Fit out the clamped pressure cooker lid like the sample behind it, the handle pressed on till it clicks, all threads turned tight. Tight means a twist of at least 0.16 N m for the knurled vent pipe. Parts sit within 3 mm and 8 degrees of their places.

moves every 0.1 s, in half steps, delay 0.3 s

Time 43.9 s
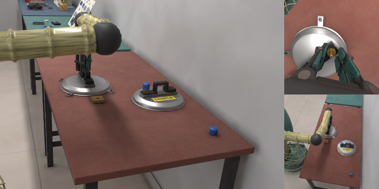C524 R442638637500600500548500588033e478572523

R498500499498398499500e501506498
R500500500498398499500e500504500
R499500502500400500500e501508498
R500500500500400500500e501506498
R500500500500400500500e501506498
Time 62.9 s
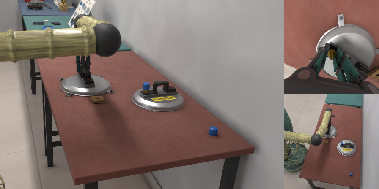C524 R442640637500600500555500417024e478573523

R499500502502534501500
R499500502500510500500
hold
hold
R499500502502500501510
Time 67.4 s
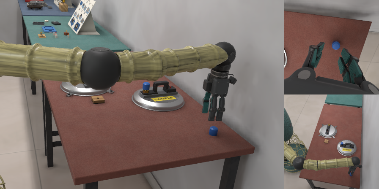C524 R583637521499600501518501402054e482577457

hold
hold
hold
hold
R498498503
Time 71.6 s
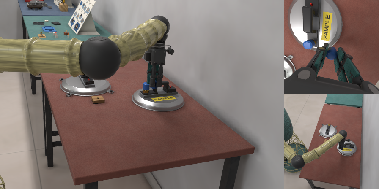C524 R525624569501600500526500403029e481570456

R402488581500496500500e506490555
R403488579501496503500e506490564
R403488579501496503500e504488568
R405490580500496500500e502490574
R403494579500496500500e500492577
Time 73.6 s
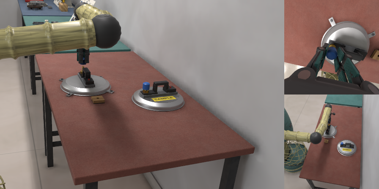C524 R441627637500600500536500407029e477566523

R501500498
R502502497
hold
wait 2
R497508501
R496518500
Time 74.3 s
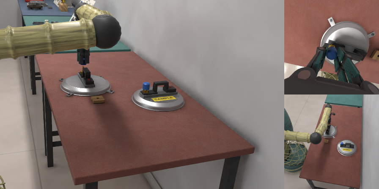C524 R442627637500600500536500407029e478566522

R498524499
R500526500e502516501
R500524500e503520499
R500520500
R498510499
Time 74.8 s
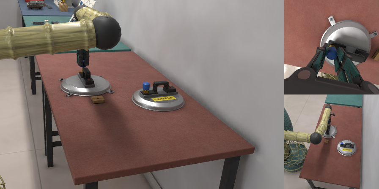C524 R441630637500600500536500407029e478567523

hold
hold
R500500500
R500500500500500500511
hold
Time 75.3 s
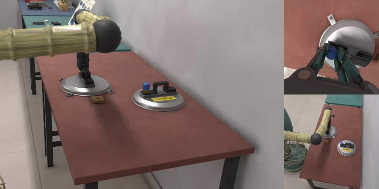C524 R441635636500600500536500407029e478570523

hold
hold
R499498502
R499484502
R500466500500500500540e498484499
R498444499e499474495
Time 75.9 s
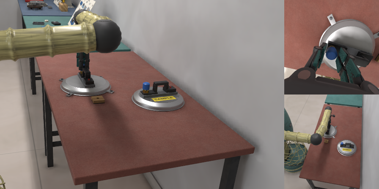C524 R441635636500600500536500407040e478570523

R498430499e497466498
R500416500e494456499
R499412502e493456500
R500428500e494464499
R500454500e496476500
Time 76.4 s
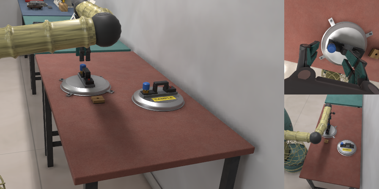C524 R441621636500600500536500407080e478564522

R500478500
hold
hold
hold
hold
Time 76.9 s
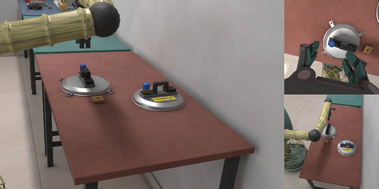C524 R441607636500600500536500407080e476556522

hold
hold
hold
hold
hold
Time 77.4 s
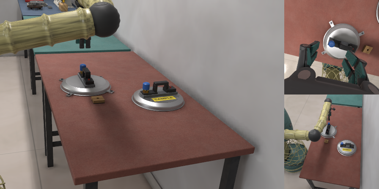C524 R441607636500600500536500407080e476556522

hold
hold
hold
hold
hold
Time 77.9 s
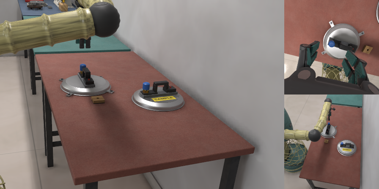C524 R441607636500600500536500407080e476556522

done
